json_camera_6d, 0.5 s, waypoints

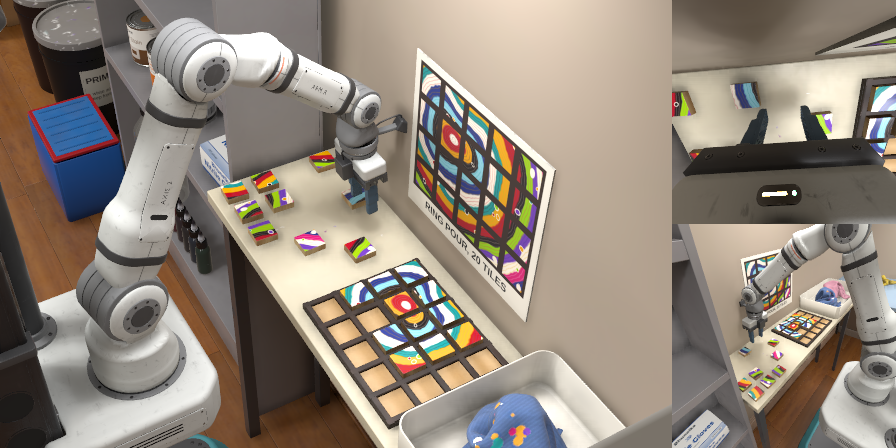R 53 -48 1816, 9 70 70, 48 59 -65, 47. Camera 2057, 0 -74 -68
{"arm": {"position": [0.053, -0.048, 1.816], "rotation": [0.872, -0.396, 0.288, 0.482, 0.589, -0.649], "gripper": 0.047}}

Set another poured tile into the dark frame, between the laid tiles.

{"arm": {"position": [0.039, -0.082, 1.876], "rotation": [0.870, -0.411, 0.274, 0.483, 0.592, -0.645], "gripper": 0.047}}
